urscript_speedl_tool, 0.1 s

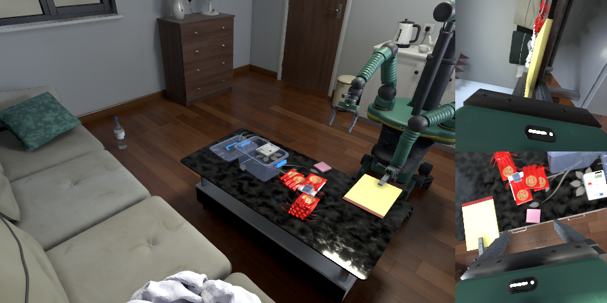R 660 825 1501, -32 89 -32, -71 0 70, 110. L 864 1074 1258, -70 -1 -71, 0 100 -1, 22. Base. Camera 1238, 0 55 83, 100 0 0

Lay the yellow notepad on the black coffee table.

speedl(in_tool([-0.031, 0.070, 0.030, 0.00, 0.00, 0.00]), a=5) # right
rq_move(0) # right
speedl(in_tool([-0.001, -0.001, -0.043, -0.24, 0.00, 0.01]), a=5) # left
rq_move(140) # left
set_base([0.000, 0.000, 0.00])
